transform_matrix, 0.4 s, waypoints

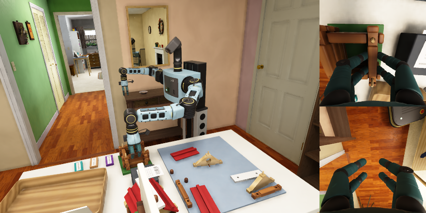R 310 -539 160, 0 0 -100, 26 96 0, 26, tips 18 -21 131, 19 21 131, -19 22 131, -19 -21 131. L 572 359 91, 0 -1 -100, 14 99 -1, 13, tips 19 14 130, 19 -15 131, -19 -15 130, -19 14 130. Base. Camera 831 1173 674, -43 -83 -36, -88 48 -5
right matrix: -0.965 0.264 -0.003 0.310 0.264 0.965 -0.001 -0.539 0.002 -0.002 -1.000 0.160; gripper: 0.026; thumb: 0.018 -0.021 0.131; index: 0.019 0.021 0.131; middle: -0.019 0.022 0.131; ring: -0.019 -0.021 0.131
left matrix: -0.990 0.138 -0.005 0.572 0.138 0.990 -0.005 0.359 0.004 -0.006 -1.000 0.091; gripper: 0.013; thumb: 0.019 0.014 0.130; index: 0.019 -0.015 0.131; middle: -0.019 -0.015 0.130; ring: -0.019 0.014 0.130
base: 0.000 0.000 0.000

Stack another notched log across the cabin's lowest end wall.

right matrix: -0.965 0.264 -0.003 0.310 0.264 0.965 -0.001 -0.539 0.003 -0.002 -1.000 0.159; middle: -0.019 0.021 0.131
left matrix: -0.990 0.138 -0.004 0.572 0.138 0.990 -0.005 0.359 0.004 -0.005 -1.000 0.090; gripper: 0.010; thumb: 0.019 0.016 0.130; index: 0.019 -0.016 0.131; middle: -0.019 -0.016 0.131; ring: -0.019 0.015 0.130
